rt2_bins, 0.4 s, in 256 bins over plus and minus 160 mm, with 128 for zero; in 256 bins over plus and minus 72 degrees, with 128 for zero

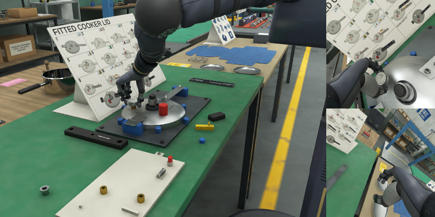R 418 -436 312, 1 0 -100, 100 0 1, 40, tips 15 19 124, 24 75 125, 6 74 125, -10 40 66, -21 39 60. L 504 281 70, 0 1 -100, -100 3 0, 36, tips 15 -21 124, 24 -72 125, 6 -72 125, -10 -41 57, -22 -41 51. Camera -138 1005 457, 53 -75 -39, -82 -58 -1

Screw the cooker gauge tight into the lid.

0 128 128 128 128 128 128 147 128 128 128 128 128 128 128 128 128 128 128 128 128 128 128 127 127 128 128 128 81 198 128 128 128 128 128 128 128 128 128 128 127 127 128 128 128
